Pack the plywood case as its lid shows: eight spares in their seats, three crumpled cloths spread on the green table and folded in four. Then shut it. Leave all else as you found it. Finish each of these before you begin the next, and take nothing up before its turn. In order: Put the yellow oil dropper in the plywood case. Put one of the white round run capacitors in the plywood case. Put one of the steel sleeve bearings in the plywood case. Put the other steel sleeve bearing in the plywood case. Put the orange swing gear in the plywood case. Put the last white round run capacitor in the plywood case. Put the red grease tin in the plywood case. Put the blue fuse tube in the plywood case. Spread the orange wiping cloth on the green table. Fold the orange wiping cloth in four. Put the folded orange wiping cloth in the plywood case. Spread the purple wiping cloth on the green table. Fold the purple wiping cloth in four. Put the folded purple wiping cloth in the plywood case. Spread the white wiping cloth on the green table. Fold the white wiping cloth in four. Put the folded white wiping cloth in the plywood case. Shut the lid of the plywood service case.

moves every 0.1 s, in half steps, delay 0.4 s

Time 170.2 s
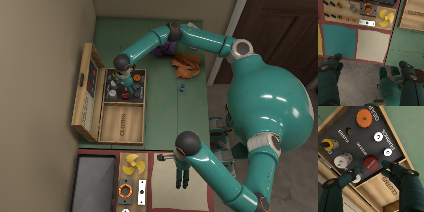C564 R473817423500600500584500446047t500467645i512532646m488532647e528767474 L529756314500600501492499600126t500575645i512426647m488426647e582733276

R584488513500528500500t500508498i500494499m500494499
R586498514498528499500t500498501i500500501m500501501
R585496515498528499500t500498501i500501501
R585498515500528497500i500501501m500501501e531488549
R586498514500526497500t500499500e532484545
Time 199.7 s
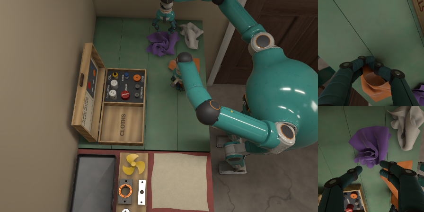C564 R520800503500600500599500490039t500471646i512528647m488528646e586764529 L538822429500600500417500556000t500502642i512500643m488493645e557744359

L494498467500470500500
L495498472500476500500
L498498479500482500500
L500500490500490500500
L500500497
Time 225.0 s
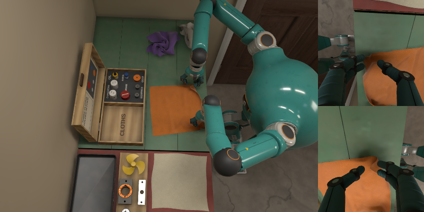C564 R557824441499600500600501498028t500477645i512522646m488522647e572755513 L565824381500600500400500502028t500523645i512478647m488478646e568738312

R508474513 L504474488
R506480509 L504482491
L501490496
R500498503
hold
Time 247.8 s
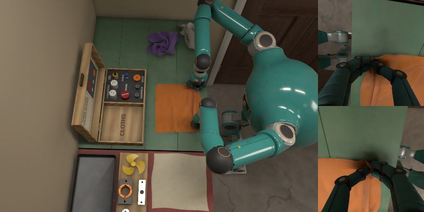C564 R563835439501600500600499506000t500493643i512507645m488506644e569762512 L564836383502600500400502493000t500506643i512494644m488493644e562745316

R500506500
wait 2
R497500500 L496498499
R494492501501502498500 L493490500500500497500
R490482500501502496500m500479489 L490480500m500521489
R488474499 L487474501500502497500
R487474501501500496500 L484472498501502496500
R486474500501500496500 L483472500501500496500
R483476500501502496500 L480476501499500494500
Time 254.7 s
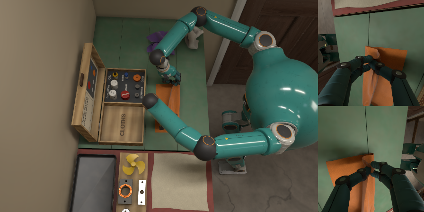C564 R535823439540591500591460499000t500494643i512507645m488506644e559765496 L528823383541591499409541501000t500505642i512495644m488493644e554756330

R520494499500500510500 L524490500500500510500
R516500499 L517500500
R498506499499500494500 L498508499500500493500
R486514500499500484500 L483516500500500486500
R479520502499500480500 L474522502501500481500
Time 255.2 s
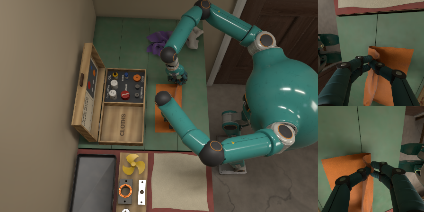C564 R542821439530595500595470499000t500494643i512507645m488506644e563760502 L536820383531595500405531501000t500505642i512495644m488493644e558750323

R479520502500500483500 L476522503500500483500
R484520501501500488500 L480524501498500489500
R486522500 L486526500
R486524500 L486526500
R487524501 L486526500
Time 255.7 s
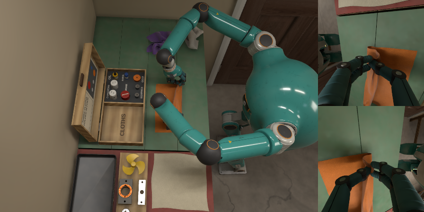C564 R539824439541591499591459499000t500494643i512507645m488506644e560764498 L532824383541591500409541501000t500505642i512495644m488493644e555755327

R490520500 L487520501
R493514500 L492514501
L497508500
R497502500
hold
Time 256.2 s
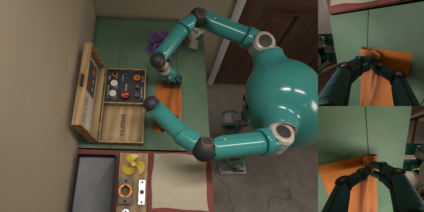C564 R535830439543590499590457499000t500494643i512507645m488506644e558768495 L528831383543590499410543501000t500505642i512495644m488493644e553760331

hold
R498498499i500479489m500480489 L497496500i500519490
R496494499t500516490i500487493m500488493 L496494499t500484490i500511494m500513494
Rt500499499i500502499m500503499 L497496500t500502499i500496500m500498500
Rt500486503i500513502m500514502 Lt500515503i500485503m500488502
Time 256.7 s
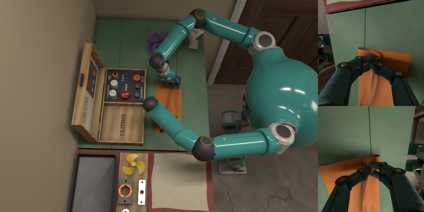C564 R535831439543590500590457499000t500494643i512507645m488506644e558769495 L528832383543590499410543501000t500505642i512495644m488493644e553761331

Rt500483503i500514502m500516502 Lt500518503i500484503m500485502
Rt500485503i500513502 Li500486502
Rt500493501i500506501m500506501 Lt500507501i500494501m500494501
Rt500499500i500502500 Lt500501500i500499500m500499500
hold
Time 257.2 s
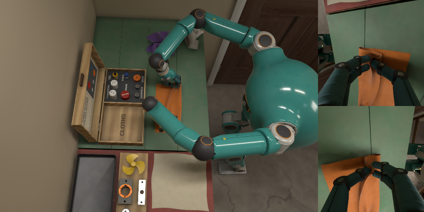C564 R534830439543591500591457499015t500484645i512516646m488516646e558768495 L527831383543590499410543501015t500516645i512484646m488484646e553761332

Ri500499500m500499500
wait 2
R493496500t500499500i500501500m500501500 L493496500t500501500i500499500m500499500
R486490500t500496500i500504500m500504500 L484490501t500504500i500496500m500496500
R479484502 L478484499
R476480503500500503500t500496500i500504500m500504500 L476480500502500501500t500504500i500496500m500496500
R478476504500500510500 L478476497501500508500
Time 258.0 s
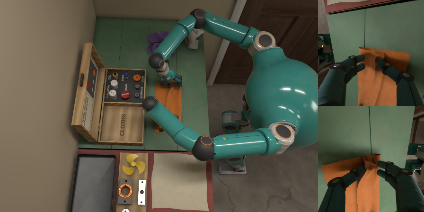C564 R534830439543590500590457499026t500478645i512521647m488521646e558768494 L527831383543590499410543501026t500522645i512479647m488479646e553761332

R479472505500500517500t500497500i500503500m500503500 L480472493500500517500t500503500i500497500m500497500
R484470508501500520500e510470517 L482470490501500520500t500502500
R486470510501500520500t500498500i500503500m500503500 L485472490501502520500t500502500i500497500m500498500
R490474510499500519500 L489472485501502520500
R496478512500500517500t500498500i500502500m500502500 L495474479500500517500t500502500m500498500
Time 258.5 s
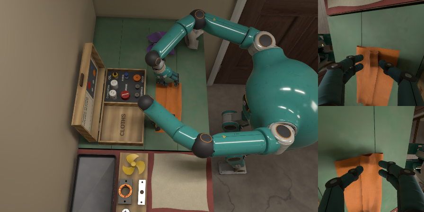C564 R528825439538592499592462499036t500473645i512526647m488526647e558766494 L521826382539592500408539501036t500527645i512474647m488474646e553758333

R502478511500500514500 L499474477500498514500
R504478512501500513500t500498500i500501500m500501500 L501478474500500514500t500502500i500499500m500498500
R505482513501500513500i500501500m500501500 L502478472501500513500
R505482513500500514500i500502500m500502500 L502478472501500513500i500498500m500498500
R507482515501500513500t500499500 L504478473501500513500t500501500m500499500
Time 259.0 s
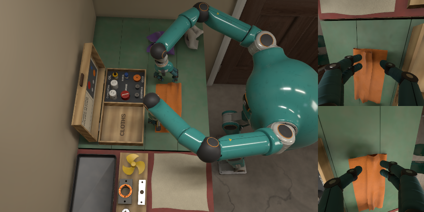C564 R525818442522598500598478499042t500470645i512529647m488529647e562759500 L518818378522597500403522501041t500530645i512471647m488471647e557750325

R507482515501500513500t500498500i500502500m500502500 L501476474500500514500t500502500i500498500m500498500
R505482513501500513500 L501476474501500513500m500499500
R505482513499500512500e521482522 L504478473501500513500m500499500
R505486511500500510500 L503482478500500510500i500499500e522484476
R504488508500500507500 L502488484500500507500
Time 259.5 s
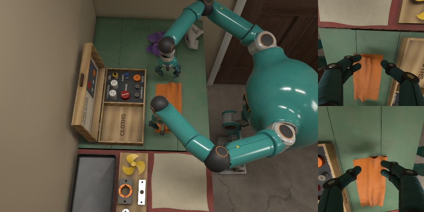C564 R527813446509600500600491499045t500468645i512531647m488531647e566756506 L519813371510600500401510501045t500532645i512469647m488469647e563745315

R501494506
L500500497
R500500500500500500500
R500500500
Rt500501500i500499500 L502500501499500502500t500499500i500501500
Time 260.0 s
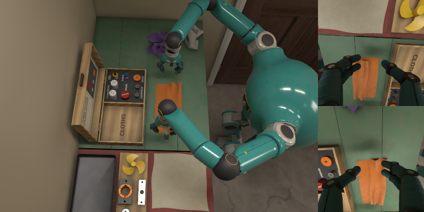C564 R528809449500600500600500499047t500467645i512532647m488532647e570753510 L519808366500600501400500501047t500533645i512468647m488469647e567743309

R503506495501500506500m500499500 L507506507498500506500m500501500
R508512489502500511500t500503500i500498500m500498500 L513512516500500510500t500497500i500503500m500502500
R513516485501500516500t500506499i500495499m500495499 L520518527501500516500t500494499i500505499m500505499
R515518482499500519500t500503500i500497500m500497500 L524522532501500520500t500497500i500503500m500503500
R517520480498500520500t500506499i500495499m500495499 L527524534501500520500t500494499i500505499m500505499
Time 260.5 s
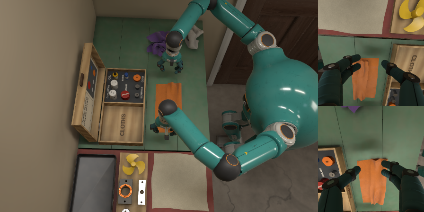C564 R528809449500600500600500499047t500467645i512531647m488532647e570753510 L519808366500600500400500501047t500533645i512468647m488469647e568742309

R515522479499500522500t500513497i500490498m500490498 L527526534501500520500t500487497i500510498m500510498
R515522479501500520500t500503500i500498500m500498500 L526526533501500520500t500497500i500502500m500502500
R515522479501500520500t500508498i500493499m500493499 L527526531501500520500t500492498i500507499m500507499
R517522480501500520500t500496502i500502501m500501501 L527526531502500521500t500504502i500498501m500498501
R517524480501500520500m500502501 L526528533501500520500i500498501m500498501
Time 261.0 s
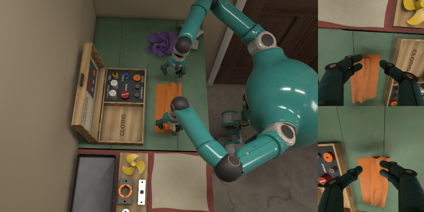C564 R531814444483599500599517499036t500474645i512526646m488527646e571754512 L525814373484599500401484501036t500526645i512474646m488474646e568741309

R514530483500500514500i500502501m500502501e491506491 L522532528501500516500i500498501m500498501e487500525
R512536486500500510500 L518538520500500510500e486504524
R508540489 L512542514e483516517
R509544491 L509544509e484520513
R505538496 L505538503e488516511
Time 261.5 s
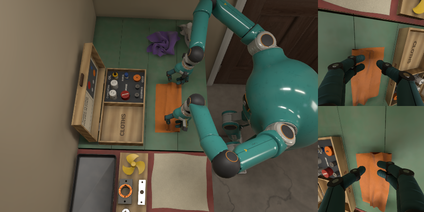C564 R535821439465594501594535499029t500477645i512523646m488523646e570756511 L531821382466594500406466501029t500523645i512477646m488477646e566741314

R504526498 L503526502
R501514498499500502500 L503514502
R501506498
hold
hold
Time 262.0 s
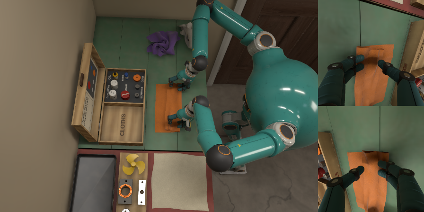C564 R537831437463593501593537499030t500476645i512523646m488523646e567760508 L534831385463593500407463501030t500524645i512477646m488477646e562745318

R494500501 L493500500
R487500501 L486500500502500501500
R480500501 L481500499
R477500501 L478500499
R477500501 L476500500
R474500502 L474500502
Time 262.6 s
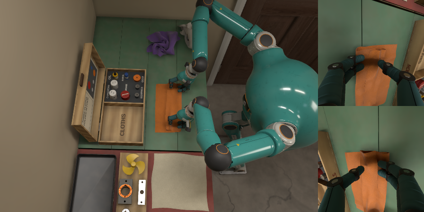C564 R536832437462593501593538498030t500476645i512523646m488523646e566761508 L533832385463593500407463501030t500524645i512477646m488477646e561746318

R476500500 L477500501
R476500500 L477500501
R476500500 L474500502
R477500501 L474500502
R477500501 L476500500
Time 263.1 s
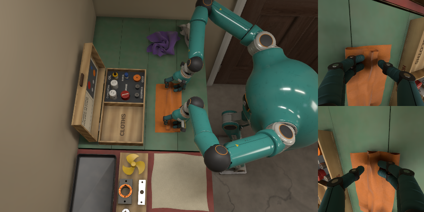C564 R530832437462593501593538498030t500476645i512523646m488523646e566761508 L527832385463593501407463501030t500524645i512477646m488477646e561747318

R477500501 L477500501e498498506
R480500501 L482500502
R484500501 L486498500
L493500500
hold
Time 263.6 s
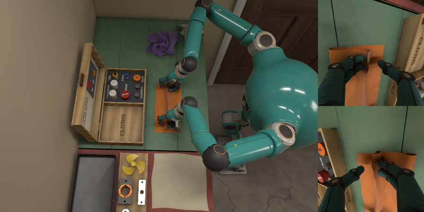C564 R523832437462593500593538498030t500476645i512523646m488523646e565762507 L520832385463593501407463501030t500524645i512477646m488477646e560748319

hold
hold
hold
R490500500 L491500499
R480500501 L481500499
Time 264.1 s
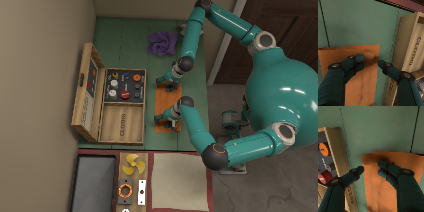C564 R521832437462593500593538498030t500476645i512523646m488523646e565762506 L518832385462593501407462501030t500524645i512477646m488477646e560748320

R478500499 L477500501
R478500499 L477500501500502500500
R477500501 L477500501
R477500501501500498500 L477500501
R477500501 L479500502
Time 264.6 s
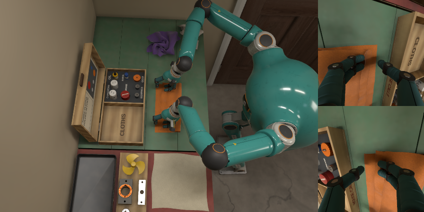C564 R518832437462593500593538498030t500476645i512523646m488523646e564763505 L515832385462593501407462501030t500524645i512477646m488477646e559749320

R478500499 L477500501
R480500501 L478500499
R480500501 L480500501
R487500501e500496497 L487500501
R494500501e500494497
